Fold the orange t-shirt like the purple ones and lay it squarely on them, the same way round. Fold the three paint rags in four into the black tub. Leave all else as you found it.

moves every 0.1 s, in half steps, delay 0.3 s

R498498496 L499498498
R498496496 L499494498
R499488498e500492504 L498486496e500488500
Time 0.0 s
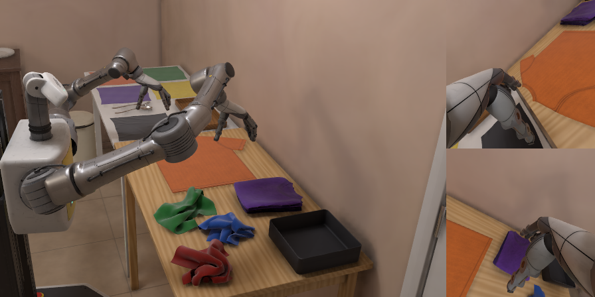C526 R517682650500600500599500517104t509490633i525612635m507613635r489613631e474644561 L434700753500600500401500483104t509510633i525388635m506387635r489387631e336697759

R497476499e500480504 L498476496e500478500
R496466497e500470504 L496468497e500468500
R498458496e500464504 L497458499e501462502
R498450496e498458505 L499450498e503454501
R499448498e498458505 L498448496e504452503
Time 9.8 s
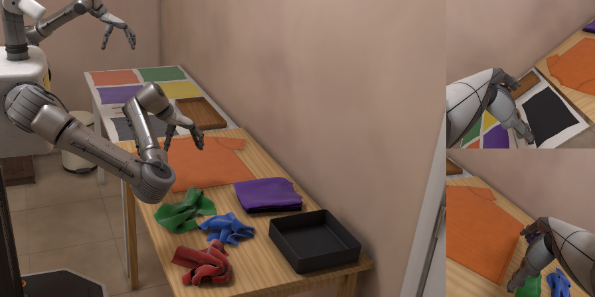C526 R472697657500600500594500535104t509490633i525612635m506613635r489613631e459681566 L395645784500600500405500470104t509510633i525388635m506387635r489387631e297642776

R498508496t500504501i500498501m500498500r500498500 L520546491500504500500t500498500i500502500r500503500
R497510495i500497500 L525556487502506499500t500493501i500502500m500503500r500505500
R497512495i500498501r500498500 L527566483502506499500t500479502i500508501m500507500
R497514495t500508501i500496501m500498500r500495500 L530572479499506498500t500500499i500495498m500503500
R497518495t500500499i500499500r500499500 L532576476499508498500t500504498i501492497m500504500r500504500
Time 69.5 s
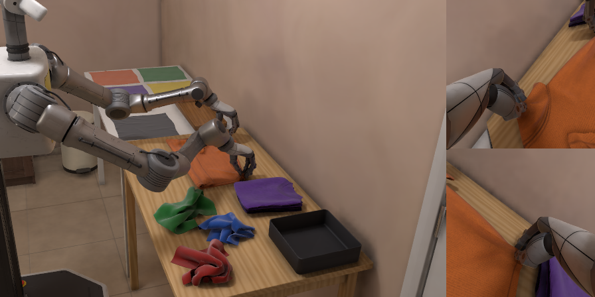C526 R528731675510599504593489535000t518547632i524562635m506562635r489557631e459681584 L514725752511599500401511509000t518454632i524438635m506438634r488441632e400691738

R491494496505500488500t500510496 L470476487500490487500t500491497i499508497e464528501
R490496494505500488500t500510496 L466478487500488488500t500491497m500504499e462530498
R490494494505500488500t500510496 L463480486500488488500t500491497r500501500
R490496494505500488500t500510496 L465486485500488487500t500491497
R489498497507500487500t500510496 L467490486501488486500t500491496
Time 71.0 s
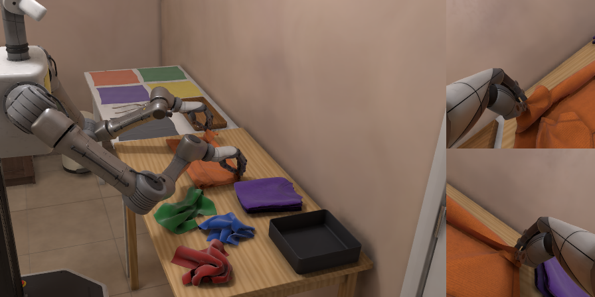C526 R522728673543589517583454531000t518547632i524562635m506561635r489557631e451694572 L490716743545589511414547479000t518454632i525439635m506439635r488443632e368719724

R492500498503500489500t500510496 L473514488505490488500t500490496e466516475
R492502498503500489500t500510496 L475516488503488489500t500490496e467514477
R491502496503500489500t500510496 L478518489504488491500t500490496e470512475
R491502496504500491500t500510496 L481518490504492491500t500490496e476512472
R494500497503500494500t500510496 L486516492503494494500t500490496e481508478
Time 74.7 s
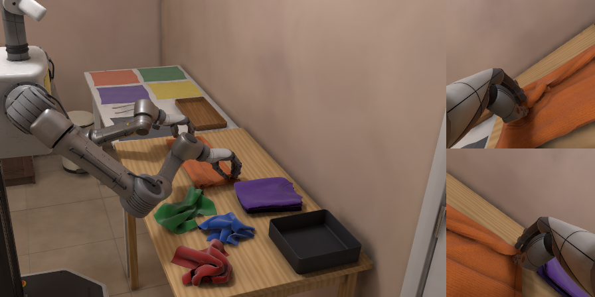C526 R515731670531594512588467533016t516535634i525567635m506567635r489568631e450694570 L471728735530594514414534461016t516465634i525433636m506433635r488434631e354724722

R486496496487500530500t499496500i500504500m500503500r500504500 L484496495488506532500t499504500i500495500m500495500r500495500
R485498494488500527500t500498500i500502500r500502500 L483498493490506528500t500502500i500498500m500498500r500498500
R483498493492500523500t500497500i500503500m500503500r500503500 L482498492492506523500t500503500i500497500m500497500r500497500
R483496493494500515500r500501500 L479496491494506515500i500499500m500499500
R482496492498500508500 L476496490498506508500
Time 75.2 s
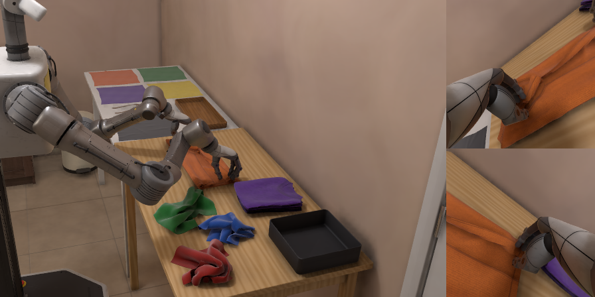C526 R512731668502600501593498535024t515530635i525571636m507571635r489572631e456686575 L467728733502600501407502463024t515470634i525429635m506429635r488428631e365719727

R481496490497500504500 L475498491498506505500e491498512
R481498490497500504500 L475498491497506504500e488500511
R480500493 L473498492499506503500
R480500493 L475498491499506503500
R482498492e501498493 L479496491499508503500
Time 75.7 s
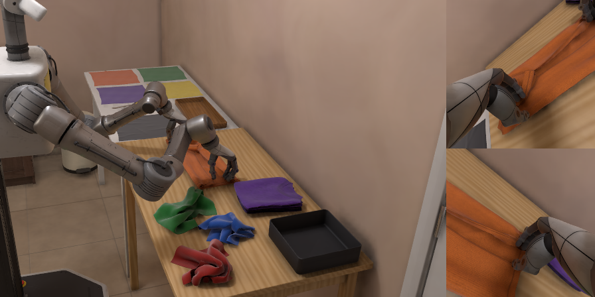C526 R506731666489599496593512535030t515528634i525574636m507574635r489574631e457684575 L461728730489599497406488469030t515472634i525427635m506426635r488426631e366718730

R483498493499500503500 L483496493498508501500
R484494495501500502500 L485494497500510500500i500499500m500499500
R485486497502498499500 L488486502501514497500
R485476497501494497500t500499500i500501500m500501500r500502500 L490476503500518496500t500501500i500499500m500499500r500499500
R483466498500492496500 L489466506500520496500i500499500m500499500
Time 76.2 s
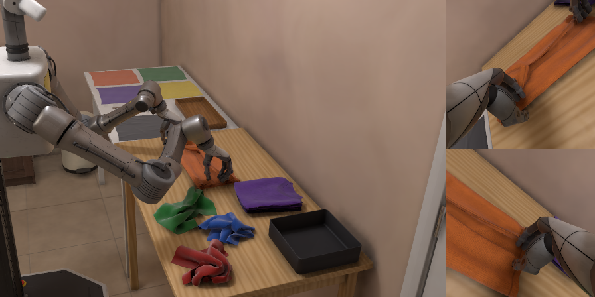C526 R502731665487599495593514535030t515528634i525574636m507574635r489574631e457685573 L455728728487599497404486475030t515472634i525427635m506426635r488426631e362718731

R484460500502490495500t500498500i500502500m500502500r500502500 L490460510500522496500t500502500i500498500m500498500r500498500
R487456500503488496500 L492458511500522496500
R488460500503490496500t500498500i500502500m500502500r500501500 L493460508500520496500t500502500
R491468500503492496500i500501500m500501500 L495468507500516496500r500499500
R496478500 L496478505500510496500
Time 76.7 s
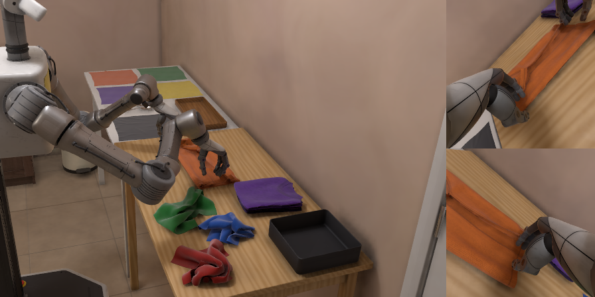C526 R498724665491600496591510541032t515527634i525575636m507575635r489576631e458684570 L452721730490599499401490492032t515474634i525425635m506425636r488424632e360716736

L496490502
hold
hold
hold
B502504503
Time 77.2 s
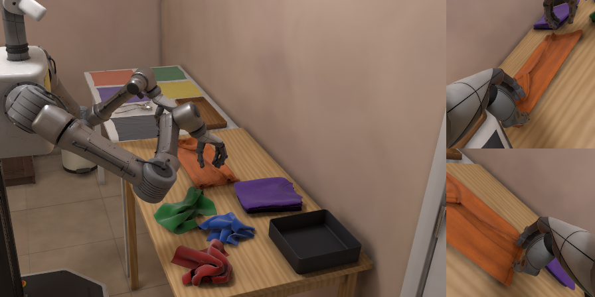C526 R496717665494600497588507546036t514525634i525577636m507577635r489577631e459681569 L451714732494600500400494504035t514475634i525424635m506424636r488423632e360713741

B507516510
R496498502499500498500 B512529518
R497500511 B516537523
B516537523
B512528517
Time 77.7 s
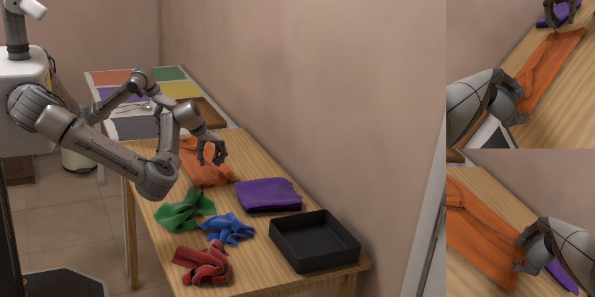C526 R496717671494600498588507548036t514525634i525577636m507577635r489577631e460681573 L450714738493600501400493502035t514475634i525424635m506424636r488423632e358713744

hold
hold
R500496484
hold
hold
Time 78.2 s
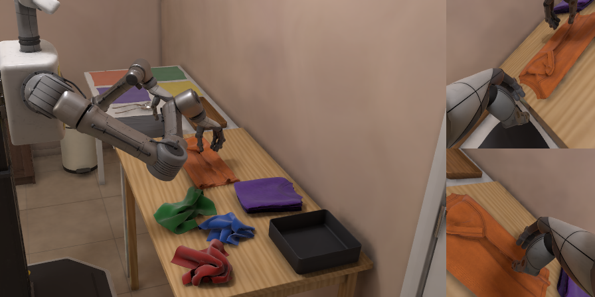C526 R494717698494600495585507553036t514525634i525577636m507577635r489577631e464681598 L444715761493600499400493496035t514475634i525424635m506424636r488423632e352713762

hold
hold
hold
hold
hold
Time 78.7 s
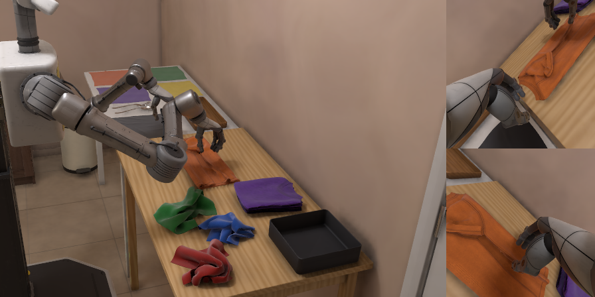C526 R494717697494600496585507553036t514525634i525577636m507577635r489577631e464682598 L444715760493600500400493496035t514475634i525424635m506424636r488423632e352713761

R497496490500494500500r500501500 L509494488500504500500i500499500m500499500
R495492478502488499500t500499500i500501500m500501500 L519490476499510498500t500501500r500499500
R493490467504484498500r500501500 L528488464501514497500i500499500m500499500
R492490464504480498500 L536486458501518497500t500502500i500499500m500499500r500499500
R491492459502476499500t500498500i500501500m500501500r500501500 L542486452500520496500i500499500m500499500r500499500
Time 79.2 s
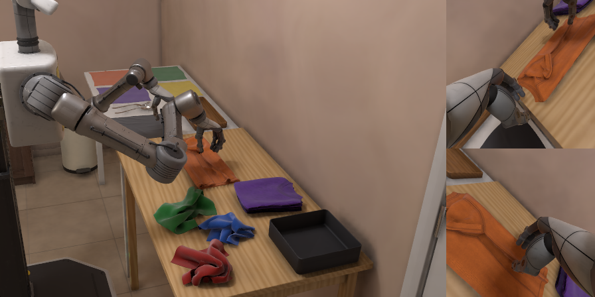C526 R494717695495600496583507555036t514525634i525577636m507577635r489578632e464681596 L446714758493600500400493499036t514475634i525423635m506423636r488423632e353713761

R492490456502472499500t500499500 L546486447498522496500i500499500m500499500r500499500
R491488455504470498500t500498500i500502500m500502500r500502500 L550484441498524496500t500501500i500498500m500498500r500498500
R491490455504470498500t500499500i500501500m500501500r500501500 L554484436500528496500t500501500
R491492455502470499500t500498500i500502500m500502500r500502500 L555486434500528496500t500502500
R492490456502468499500t500499500i500501500m500501500r500501500 L555488434498526496500i500499500m500499500r500499500
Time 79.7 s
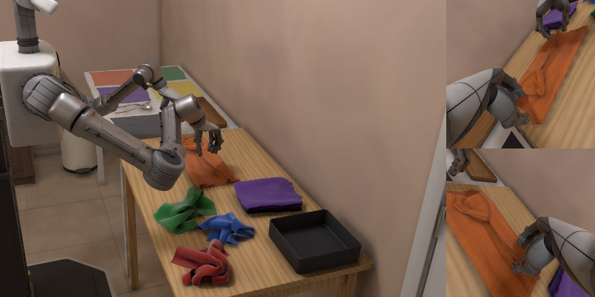C526 R492714685498600498569503572039t514523634i525578636m507578635r488579632e464679582 L457711746496600500402496517039t514477634i525422636m506422636r488421632e363711760

R493492458502468499500t500498500i500501500m500501500r500501500 L553488435498526496500i500499500
R493492463503470501500i500501500m500501500 L553490435498528496500t500501500e557482471
R494494469503472501500 L551492438498526496500
R497496474500474500500 L547496440498524496500
R498498480500474500500 L544500439499524498500
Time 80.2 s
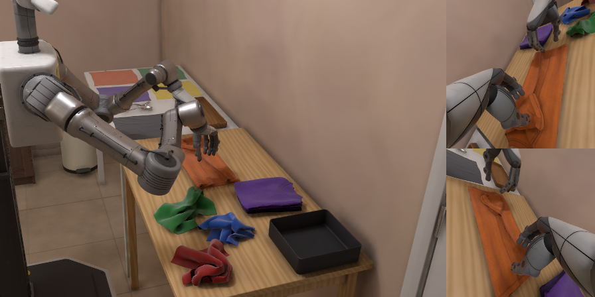C526 R491713673500600499545501589043t514521634i525580636m507580636r488581632e463673566 L473708728498600501409498542043t514479634i525419636m507419636r488419632e379705756

R499500485501474502500 L546502438499524498500
R500504487500472500500 L547504436499526498500
R498508488500470500500 L550506432499526498500
R498510488500470500500 L550510429499528498500
R498510488500470500500 L549514428499528498500e553460469
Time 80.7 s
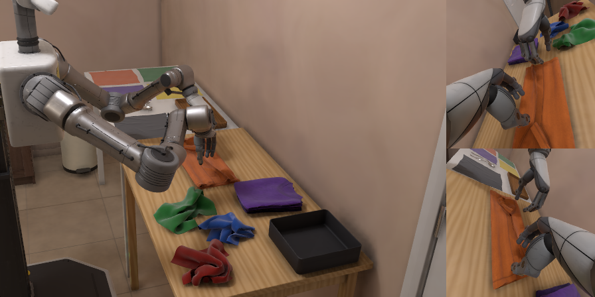C526 R490713667500600500521500598044t514520634i525581636m507581636r488581632e462666558 L487708711499600500422499562044t514479634i525419636m507419636r488419632e394699749

R499512489500472500500 L549518430499528498500e552450478
R500514491498472501500 L546518434498528496500e553440485
R498516492498472501500 L543518438498526496500e551434486
R497516495500476500500 L539520442499522498500e549442469
R497516495500480500500 L534522450499520498500
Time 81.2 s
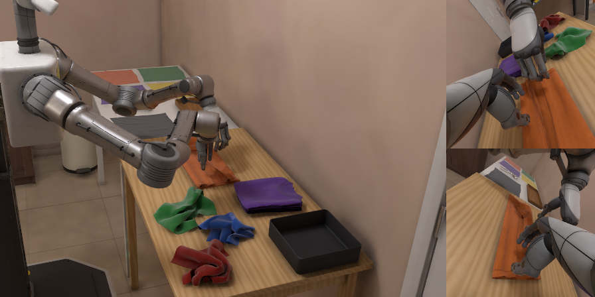C526 R491716664501600500493500600044t514520634i525581636m507581636r488581632e463662557 L501712692499600501441499581044t514479634i525419636m507419636r488419632e408689741

R497516495500482500500 L527522453498518496500
R498518496500486500500e505502513 L519520464498514496500
R497518499498492501500 L513520474499510498500
R497520499500496500500 L507524483499506498500
R496522500 L504528486499504498500
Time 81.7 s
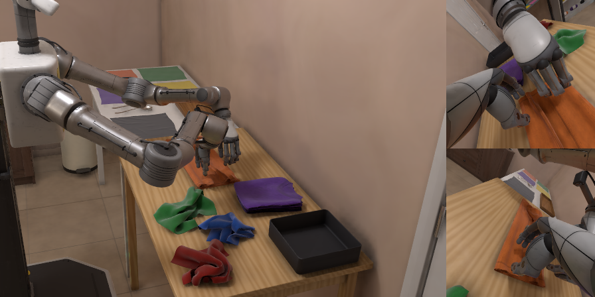C526 R491722662500600501472499596044t514520634i525581636m507581636r488581632e464662559 L511719677500600500458500591044t514479634i525419636m507419636r488419632e420675731

R496524502501498502500 L500532488500504500500
R497526504503498501500 L500534491
R496526502 L499534494
R498524501502500499500 L499530494499502498500
R498520501503500501500 L497522495
